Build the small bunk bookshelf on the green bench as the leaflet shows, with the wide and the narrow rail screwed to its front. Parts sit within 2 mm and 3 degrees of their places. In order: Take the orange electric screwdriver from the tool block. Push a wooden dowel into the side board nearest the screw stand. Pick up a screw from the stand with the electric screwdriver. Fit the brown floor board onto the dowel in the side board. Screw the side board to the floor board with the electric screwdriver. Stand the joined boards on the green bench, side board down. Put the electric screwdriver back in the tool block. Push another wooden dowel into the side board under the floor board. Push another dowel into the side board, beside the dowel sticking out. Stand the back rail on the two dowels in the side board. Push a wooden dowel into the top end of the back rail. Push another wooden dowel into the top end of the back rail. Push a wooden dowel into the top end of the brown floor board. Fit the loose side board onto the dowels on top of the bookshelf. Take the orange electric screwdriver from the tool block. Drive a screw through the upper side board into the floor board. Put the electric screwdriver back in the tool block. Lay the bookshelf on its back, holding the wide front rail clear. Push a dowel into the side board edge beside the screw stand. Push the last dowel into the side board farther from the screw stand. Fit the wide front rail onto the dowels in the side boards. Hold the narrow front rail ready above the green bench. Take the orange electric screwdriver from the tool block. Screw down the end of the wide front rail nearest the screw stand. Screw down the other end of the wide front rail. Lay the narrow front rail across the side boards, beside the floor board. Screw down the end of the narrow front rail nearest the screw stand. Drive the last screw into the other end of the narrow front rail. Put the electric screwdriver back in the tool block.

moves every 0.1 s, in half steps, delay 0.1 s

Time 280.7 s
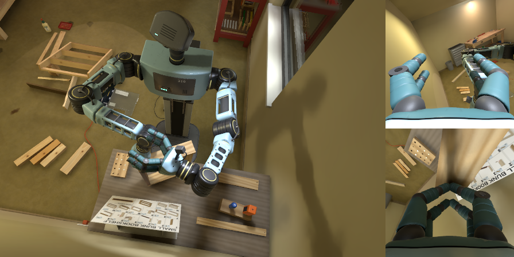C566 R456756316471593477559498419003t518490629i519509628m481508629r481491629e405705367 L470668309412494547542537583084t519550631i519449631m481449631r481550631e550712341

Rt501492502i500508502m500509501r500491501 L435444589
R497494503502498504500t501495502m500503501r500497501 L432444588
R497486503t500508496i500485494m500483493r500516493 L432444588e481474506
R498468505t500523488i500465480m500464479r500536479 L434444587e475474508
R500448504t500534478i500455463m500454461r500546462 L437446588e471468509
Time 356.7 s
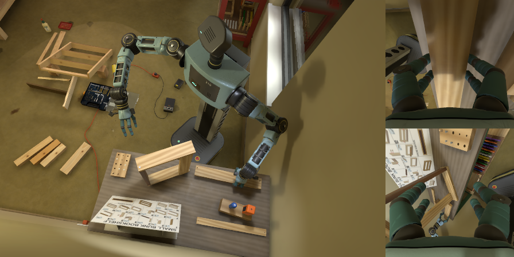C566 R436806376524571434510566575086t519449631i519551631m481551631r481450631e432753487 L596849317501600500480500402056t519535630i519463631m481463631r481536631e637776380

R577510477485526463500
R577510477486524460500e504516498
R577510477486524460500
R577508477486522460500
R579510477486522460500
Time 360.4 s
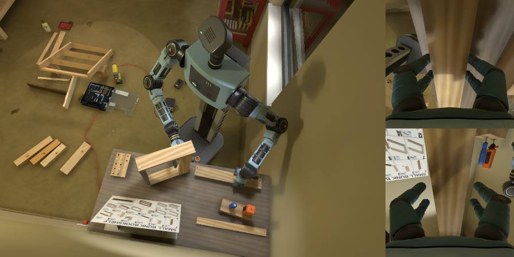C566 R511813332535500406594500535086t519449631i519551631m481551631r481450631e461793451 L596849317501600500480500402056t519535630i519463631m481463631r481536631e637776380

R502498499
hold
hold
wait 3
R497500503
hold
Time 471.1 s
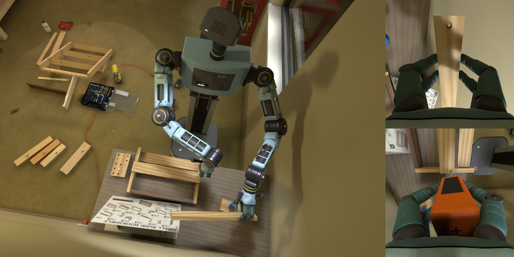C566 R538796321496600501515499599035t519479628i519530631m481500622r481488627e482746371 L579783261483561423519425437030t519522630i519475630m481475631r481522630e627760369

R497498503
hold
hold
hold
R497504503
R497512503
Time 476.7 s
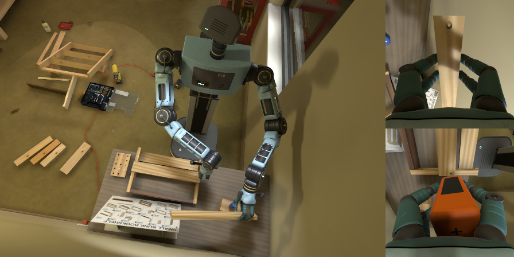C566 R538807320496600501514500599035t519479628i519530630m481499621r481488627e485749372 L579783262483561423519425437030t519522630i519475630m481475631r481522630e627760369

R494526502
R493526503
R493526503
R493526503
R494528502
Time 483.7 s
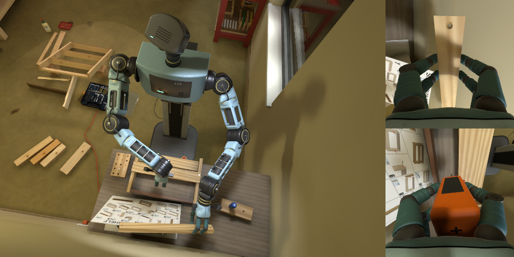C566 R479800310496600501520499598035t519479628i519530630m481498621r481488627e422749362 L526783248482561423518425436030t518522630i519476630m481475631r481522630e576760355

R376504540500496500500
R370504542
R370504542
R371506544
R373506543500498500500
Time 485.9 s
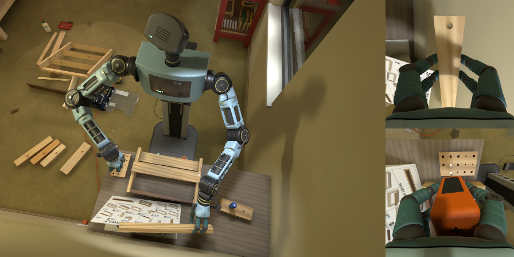C566 R421811329497600501515499599035t519479628i519530630m481498621r481488627e379749391 L525783248482561423518425436030t518522630i519476630m481475631r481522630e576760355

hold
R501508502
R500518500
R500526500
R500526500
R499526503
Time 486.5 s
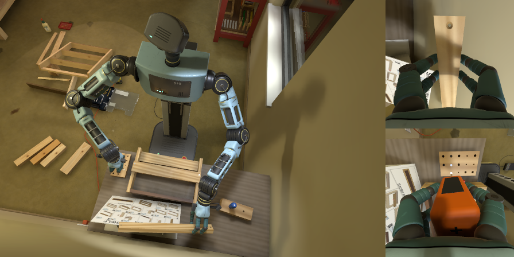C566 R421815328497600501515499599035t519479628i519530630m481498621r481488627e380750391 L525783248482561423518425436030t518522630i519476630m481475631r481522630e576760355

R502524504498500501500
R502516504
hold
R499506503
hold
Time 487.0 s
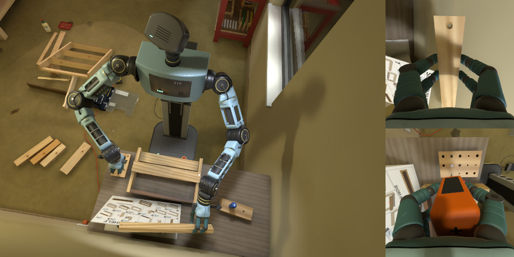C566 R421818328496600501515500599035t519479628i519530630m481498621r481488627e380751391 L525783248482561423518425436030t518522630i519476630m481475631r481522630e576760355

hold
hold
hold
R499498503 Lt501461478i499555448m499555446r499447453
R499488503
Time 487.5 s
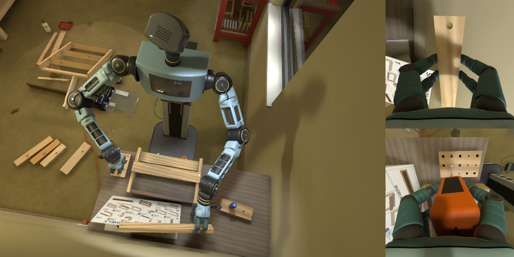C566 R421818328496600501515500599035t519479628i519530630m481498621r481488627e380751391 L525783248482561423518425436030t518522630i519476630m481475631r481522630e576760355

R499474503
R501458502
R502442504
R502432506
R502418504
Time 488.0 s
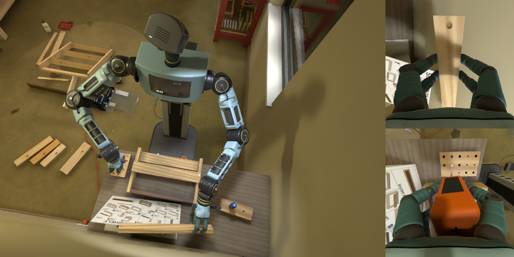C566 R421811328496600501515500599035t519479628i519530630m481498621r481488627e379749391 L525783248482561423518425436030t519522630i519475630m481475631r481522630e576760355

R501416502
R501438502
hold
hold
hold
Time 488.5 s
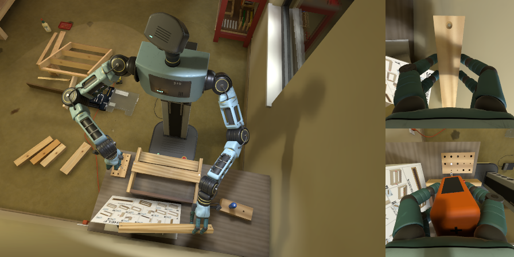C566 R421799328496600500515500599035t519479628i519530630m481498621r481488627e378745390 L525783248482561423518425436030t519522630i519475630m481475631r481522630e576760355

hold
R502496504 L498514522509502496500
L494534543519504492500
L488556565530506488500
L485568580537508485500
L481574587541508483500
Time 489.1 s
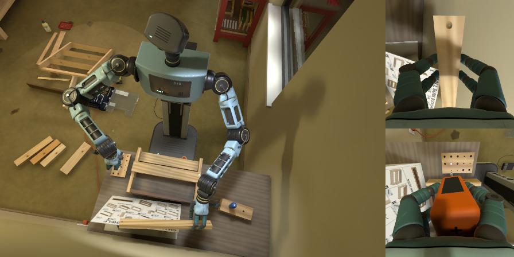C566 R421799328496600501515500599035t519479628i519530630m481498621r481488627e378745390 L524790255484570431513432428030t519522630i519475630m481475631r481522630e577761356

L480576590543510485500
L480578588543510485500
L480578590544512486500
L482580589544512486500
L482578589544512486500
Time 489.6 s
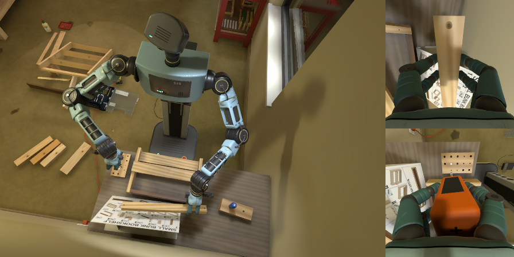C566 R421799328496600501515500599035t519479628i519530630m481498621r481488627e378745390 L520808274490590457500457410030t519522630i519475630m481475631r481522630e575763357

L480578590544512486500
L481578587545512488500
L480580588543512489500
R502494499 L482582583542510492500
R507480486 L488582565532508494500
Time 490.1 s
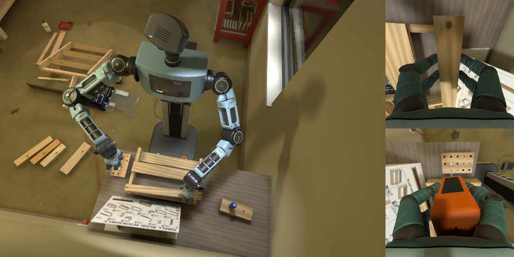C566 R421799329496600501515500599035t519479628i519530630m481498621r481488627e378745390 L516826294498599488488488401030t519522630i519475630m481476631r481522630e568767357

R517464472 L491578542522506495500
R526446453 L498554522
R534434439
R538428429
R541428425
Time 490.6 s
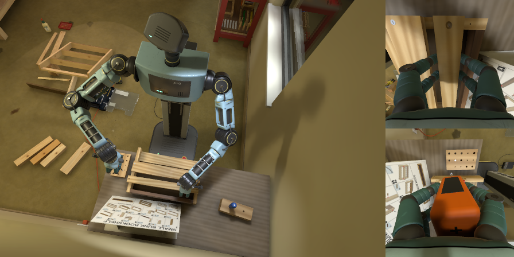C566 R425790319497600501515499599035t519479628i519530630m481498621r481488627e384743380 L514838301501600501485501401030t519522630i519475630m481476630r481522630e563769358

R542434423499500503500 Li499555448r499447452
R543446424
R533480443
R522510465
R509520485
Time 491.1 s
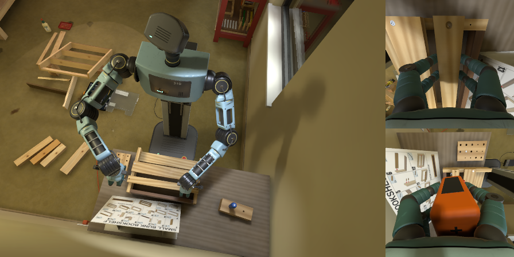C566 R433781303496600502515499599035t519479628i519530630m481498621r481488627e396738368 L515838301501600501485501401030t519522630i519475630m481476630r481522630e564769358

L499496503501500502500
hold
hold
R502498504498500501500
hold
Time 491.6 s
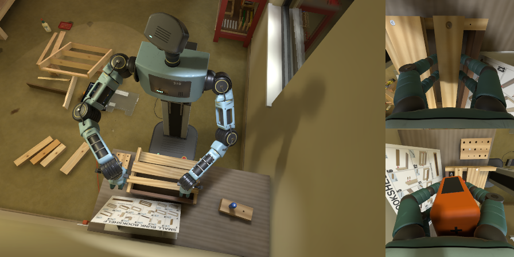C566 R433783302495600501515500599035t519479628i519530630m481498621r481488627e397739368 L514838301501600501485501401030t519522630i519475630m481476630r481522630e563769358

Rt499536478m500476478
L502498504
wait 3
L500498504
hold
hold
L499502487
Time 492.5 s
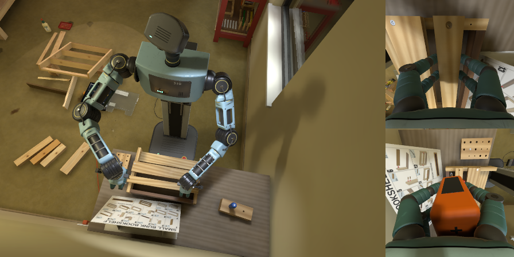C566 R433783302495600500515501599035t519479628i519530630m481498621r481488627e397739368 L514838301501600501485501401030t519522630i519475630m481476630r481522630e564769358

R502500504 L498508473500500504500
R502516504 L497512460
R502536504 L494514459500502504500
R500548504 L496518463
R499550503 L498520473
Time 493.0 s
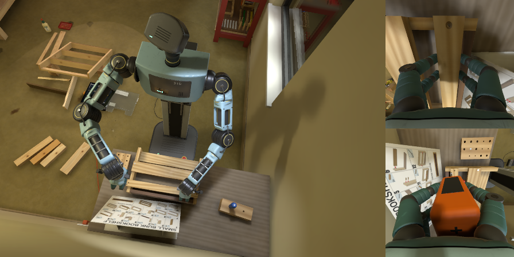C566 R433788302495600500515500599035t519479628i519530630m481498621r481488627e397741368 L513841293499600502484502401030t519522630i519475630m481476630r481522630e556766354

R500534504 L498516486
R502516504
hold
hold
hold
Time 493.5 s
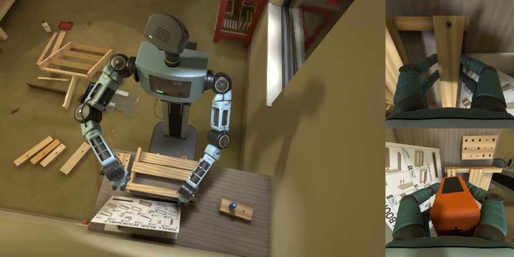C566 R433793302495600500515501599035t519479628i519530630m481498621r481488627e397743369 L513844291499600501484501401030t519522630i519475630m481476630r481522630e553766353

L503502503501500502500
L503504501503500503500
L503506501
L503506501501500502500
L502506504
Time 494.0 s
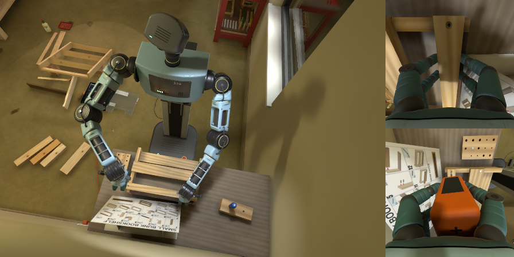C566 R433793302495600500515501599035t519479628i519530630m481498621r481488627e397743369 L513845291498600503484502401030t519522630i519475630m481476630r481522630e551765352

L502504504
hold
hold
hold
R502506504
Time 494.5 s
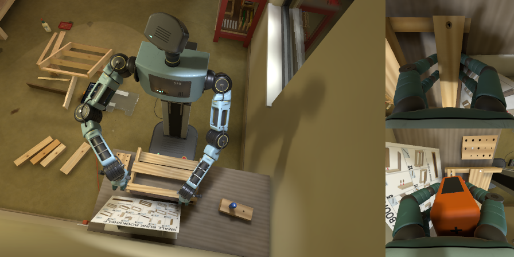C566 R433793302495600500515501599035t519479628i519530630m481498621r481488627e397743369 L513846291499600502484502401030t519522630i519475630m481476630r481522630e551765353

R502516504
R502524504
R502526504 L502500504
R502524504
R501522502
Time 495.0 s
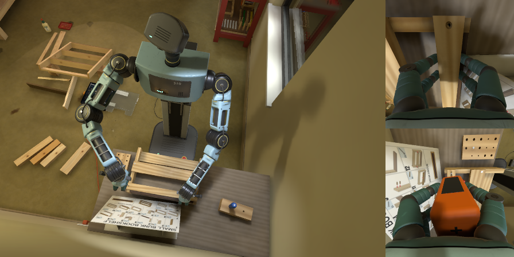C566 R433798303495600500515500599035t519479628i519530630m481498621r481488627e398745369 L513846291499600502484502401030t519522630i519475630m481476630r481522630e551765353

R501516502
hold
hold
hold
hold
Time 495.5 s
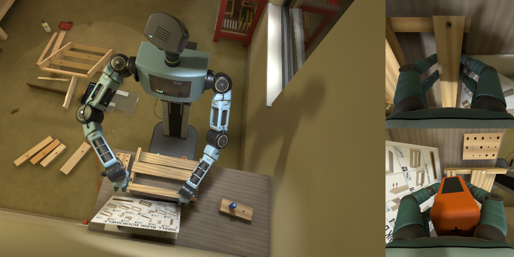C566 R433801303495600500515501599035t519479628i519530630m481498621r481488627e398746369 L513846291499600502484502401030t519522630i519475630m481476630r481522630e551765353

R502506504
R502514504
R501522502
R501520502
R503516501
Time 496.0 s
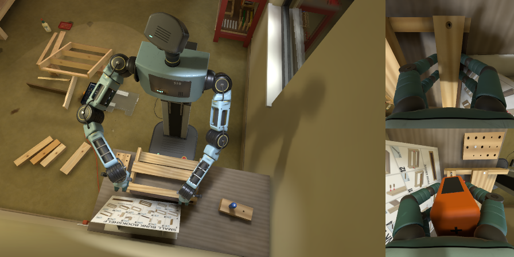C566 R433804303495600500515500599035t519479628i519530630m481498621r481488627e398747370 L513846291499600502484502401030t519522630i519475630m481476630r481522630e551765353

R503510503
R502512504
hold
hold
hold
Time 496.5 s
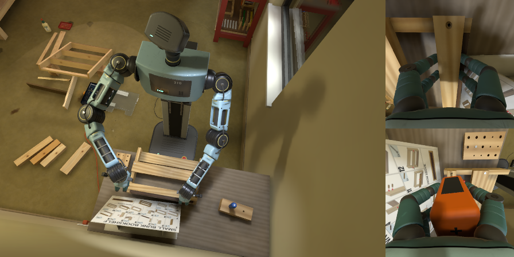C566 R434804303495600500515501599035t519479628i519530630m481498621r481488627e399747369 L514846291499600502484502401030t519522630i519475630m481476630r481522630e550765352

hold
hold
R499512503
R499516503
R499522503
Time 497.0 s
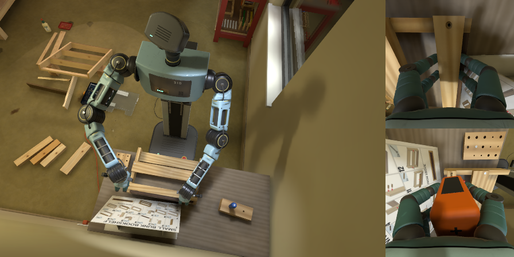C566 R434805303495600500515501599035t519479628i519530630m481498621r481488627e399747369 L514846291499600502484502401030t519522630i519475630m481476630r481522630e550765352

R501524502
R499524503m500475476
R498526501
hold
R498526501
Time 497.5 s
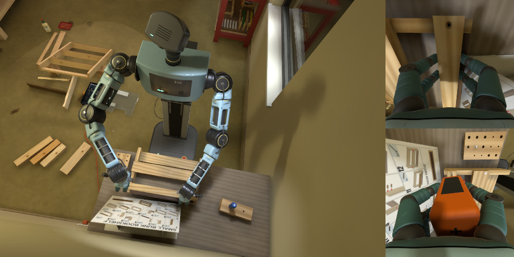C566 R434805303495600500515501599035t519479628i519530630m481498621r481488627e400747369 L514846291499600502484502401030t519522630i519475630m481476630r481522630e550765352

R497528503
hold
hold
R496528502
hold
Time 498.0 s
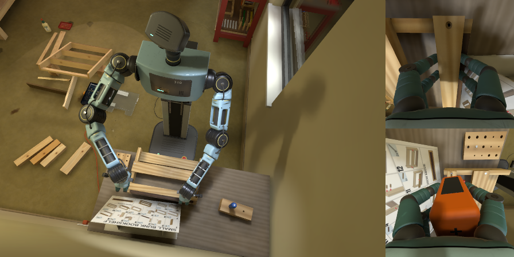C566 R434806303494600500514501599035t519479628i519530630m481498621r481488627e400747369 L514846291499600502484502401030t519522630i519475630m481476630r481522630e550765352

hold
R497528503
hold
hold
R497528503
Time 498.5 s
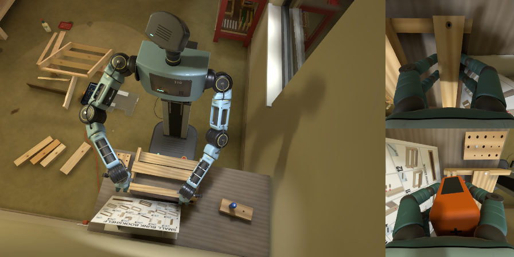C566 R434806303494600500514501599035t519479628i519530630m481498621r481488627e400747369 L514846291499600502484502401030t519522630i519475630m481476630r481522630e550765352

hold
R497528503
hold
hold
R494528502
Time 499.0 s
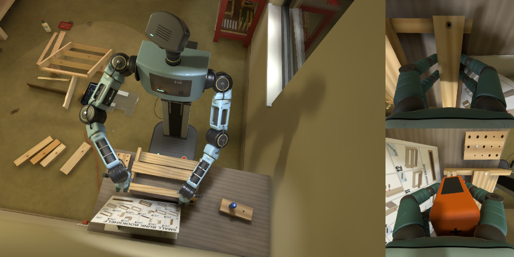C566 R434807303494600500514501599035t519479628i519530630m481498621r481488627e400748369 L514846291499600502484502401030t519522630i519475630m481476630r481522630e550765352

hold
R497528503
R497528503
hold
R496528502
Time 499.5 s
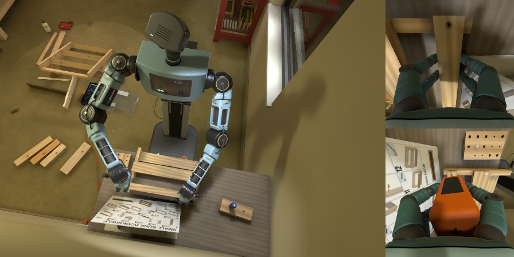C566 R434807303494600500514500599035t519479628i519530630m481498621r481488627e400748369 L514846291499600502484502401030t519522630i519475630m481476630r481522630e550765352

R496528502
R497528503
R497528503
R497528503 Lr500447451
hold
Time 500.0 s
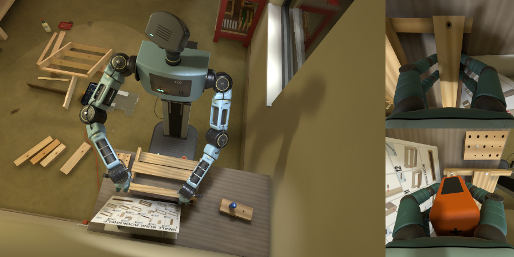C566 R434807302494600500514500599035t519479628i519530630m481498621r481488627e400748369 L514846291499600502484502401030t519522630i519475630m481476630r481522630e550765352

R497528503
hold
R497528503
hold
R494528502
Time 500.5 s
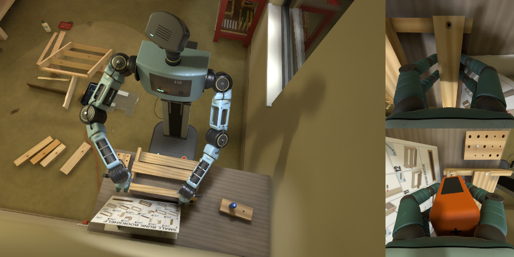C566 R434808303494600500514501599035t519479628i519530630m481498621r481488627e400748369 L514846291499600502484502401030t519522630i519475630m481476630r481522630e550765352

R494528502
hold
R497528503
R497528503
R497530503
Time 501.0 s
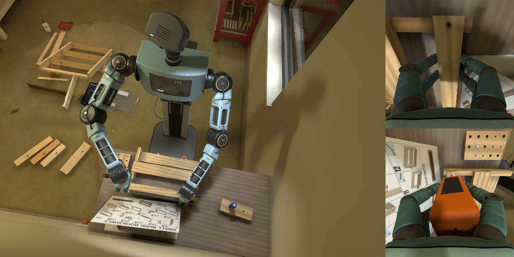C566 R434808303495600500514500599035t519479628i519530630m481498621r481488627e400748369 L514846291499600502484501401030t519522630i519475630m481476630r481522630e550765352

hold
hold
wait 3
R496530502
hold
hold
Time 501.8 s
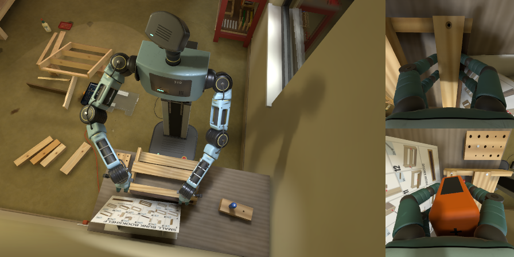C566 R434808302495600500513500599035t519479628i519530630m481498621r481489627e401748369 L514846291499600501484501401030t519522630i519475630m481476630r481522630e550765352

hold
hold
R495530504
hold
hold
L499500498
L498500496
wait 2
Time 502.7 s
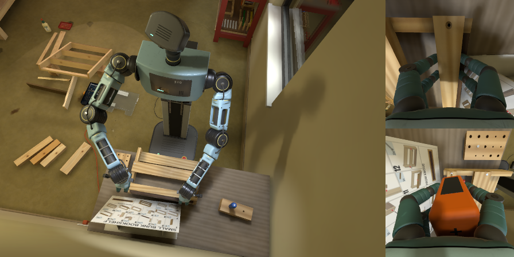C566 R434808303494600500513501599035t519479628i519530630m481498621r481489627e401748369 L514846291499600502484501401030t519522630i519475630m481476630r481522630e549765352

hold
R493500503500506496500 L499500498502500499500t500469486i500549465m500549464r500454467
R488476507500508496500 Lt500489497i500520493m500520493r500481493
R472464531 L499500498t500501500i500499500m500499500r500501500
R458464560499506498500 L501496502t500503500i500497500m500497500r500503500
R442486591 L502472506t500506500i500497500m500497500r500506500
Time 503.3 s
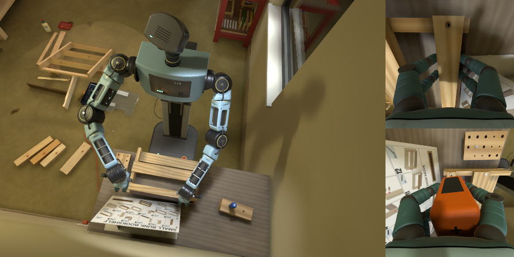C566 R430805306496600500516500599035t519479628i519530630m481498621r481488627e394747373 L513846290499600502484502401035t519523630i519471631m481471631r481523630e550765352

R434512602 L499444509t500513500i500492500m500492500r500513500
R431530608 L488418524499498503500t500510501i500491500m500491500r500511501
R434538602 L476412547498496505500i500494500m500495500r500507500
R447546582 L461424574497496508500i500499500m500499500
R465550557 L450444594496494510500m500501500r500501500
